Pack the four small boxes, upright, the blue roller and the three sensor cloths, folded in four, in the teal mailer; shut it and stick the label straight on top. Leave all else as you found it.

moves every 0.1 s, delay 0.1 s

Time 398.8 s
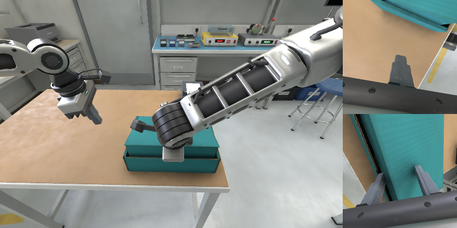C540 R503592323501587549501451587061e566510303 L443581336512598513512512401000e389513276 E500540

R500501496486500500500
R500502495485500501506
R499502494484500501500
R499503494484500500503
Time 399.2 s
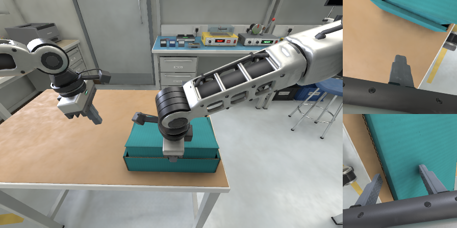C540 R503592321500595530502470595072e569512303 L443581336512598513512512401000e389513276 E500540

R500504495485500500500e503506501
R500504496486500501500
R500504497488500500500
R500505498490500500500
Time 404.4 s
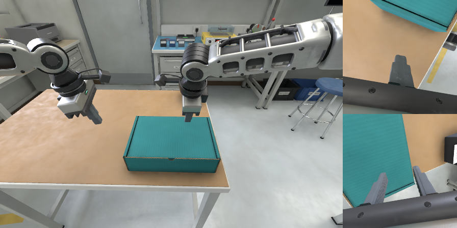C540 R516579350501591541501459591050e579511300 L443580336512598513512512401000e389513276 E500540

R518498544516500500500
R516501543515500499495
R515503542515500499500
R511508539515500500495e496513505
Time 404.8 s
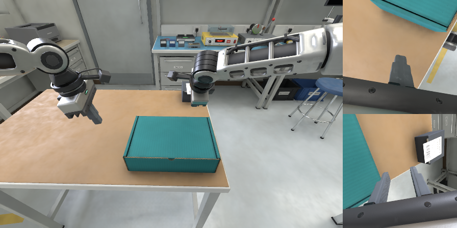C540 R523579367501581559501441581040e582513300 L443580336512598513512512401000e389513276 E500540

R508512537515500500500
R506513537515500500497
R506513537515500500495
R507513537515500500500
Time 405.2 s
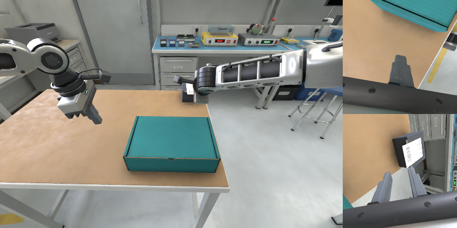C540 R528583387501564577501423564032e579521303 L443580336512598513512512401000e389513276 E500540

R506513535515500500500
R504514528513500500500
R502516520511500500500
R501517512509500501500e489522502
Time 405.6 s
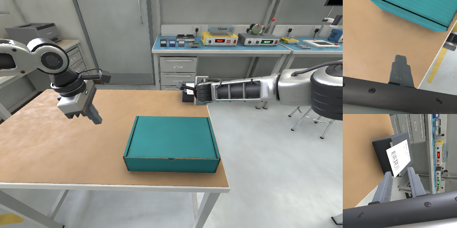C540 R531588400502548588500412548030e574533305 L443580336512598513512512401000e389513276 E500540

R499517507507500501500
R499514505505500500500
R499510503504500500500
R500505501
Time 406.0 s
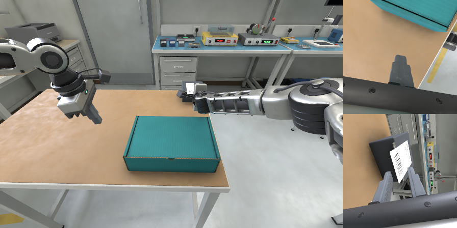C540 R531596406501536593500407536030e570542305 L443580336512598513512512401000e389513276 E500540

hold
hold
R500501502
R500502505500500500497
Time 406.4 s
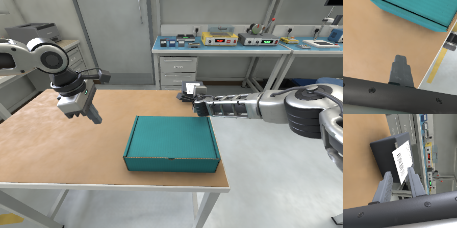C540 R531597406501534594500406534030e570544305 L443580336512598513512512401000e389513276 E500540

R500503508
R500504509
R500503510
R500503509500500500497
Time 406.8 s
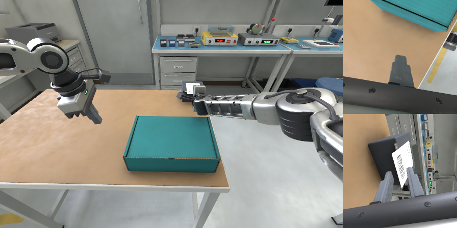C540 R531599410501534594501406534027e567546305 L443580336512598513512512401000e389513276 E500540

R500503507
R500502505
R500500503
hold
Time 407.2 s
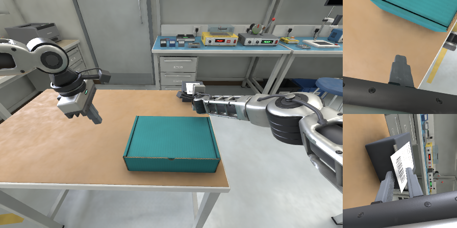C540 R531599413501534594500406534024e562548305 L443580336512598513512512401000e389513276 E500540

hold
R500500500500500500495
hold
R500500500500500500495
hold
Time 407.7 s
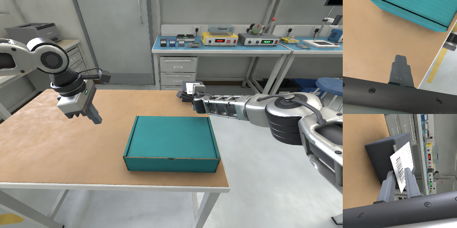C540 R531599413501534594501406534019e562548305 L443580336512598513512512401000e389513276 E500540

R500500500500500500495
hold
R500500500500500500497
hold
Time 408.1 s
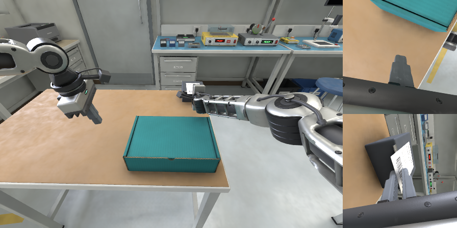C540 R531599413501534594501406534010e562548305 L443580336512598513512512401000e389513276 E500540

R500501500500500500497
hold
hold
hold
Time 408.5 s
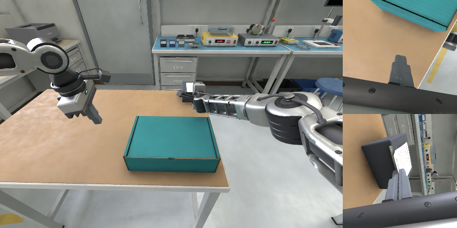C540 R531598413502533595500405533000e562548305 L443580336512598513512512401000e389513276 E500540

hold
hold
R500505498
R500502498
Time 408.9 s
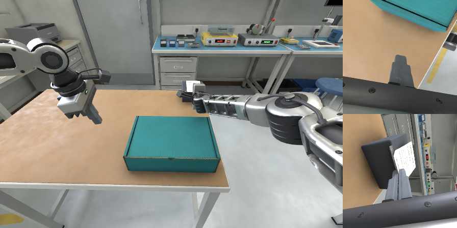C540 R531598413501532595500405532000e562548305 L443580336512598513512512401000e389513276 E500540

R500497497
R500491496
R500483494
R500481491
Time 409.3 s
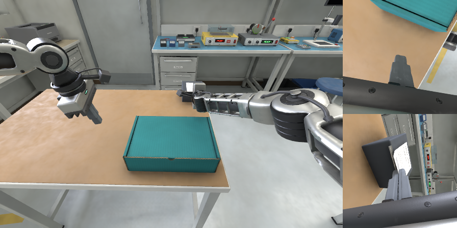C540 R531596412501534594500406534000e565546305 L443580336512598513512512401000e389513276 E500540

R501478488e517479500
R500479488e515479499
R499482490e511483499
R500488493
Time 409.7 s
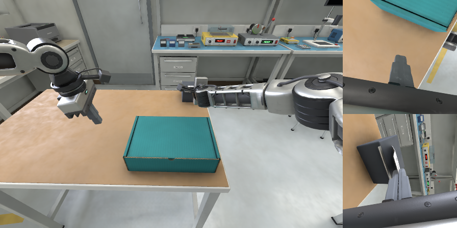C540 R531587407501534594501406534000e572537305 L443580336512598513512512401000e389513276 E500540

R501494496
R500498499
hold
hold
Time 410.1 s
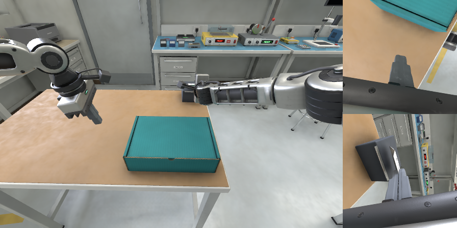C540 R531583405501534594500406534000e574534305 L443580336512598513512512401000e389513276 E500540

R498497494
R497494487 L501500501
R496490480 L502500502
R494489474 L503500503
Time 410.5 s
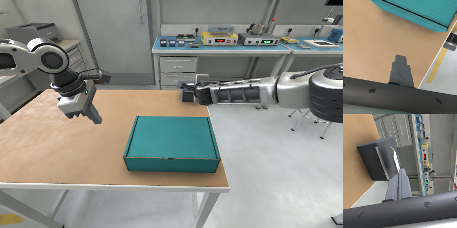C540 R530582402501534594501406534000e576533305 L443580336512598513512512401000e389513276 E500540

R492489471 L504500503
R491491470e507486497 L504500503499501501500
R489494468e504489498 L505500503e508495507
R487497467 L506500503499502502500
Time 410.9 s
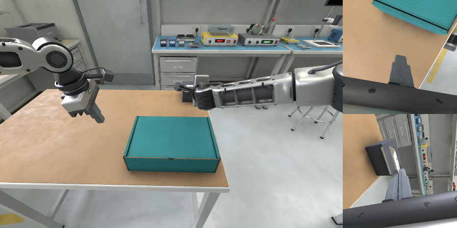C540 R527577390501534594501406534000e581527303 L445580337511599512511511401000e391512278 E500540

R486498466 L506500503498502502500
R486499466 L506501503498502502500
R485499466 L506500504498502502500
R485499465e493496502 L507500503498502502500
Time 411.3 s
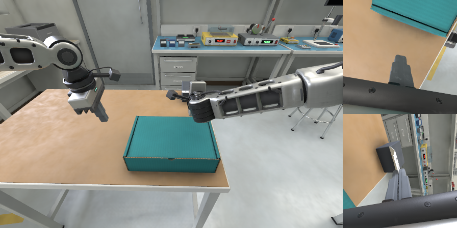C540 R521576375501534594501406534000e582526302 L448580339509599509508509401000e395511282 E500540

R485499466 L507500503498502502500
R486499467 L508500504498502502500
R485501469499501500500 L512501505498502502500
R485503472 L515502507498502502500
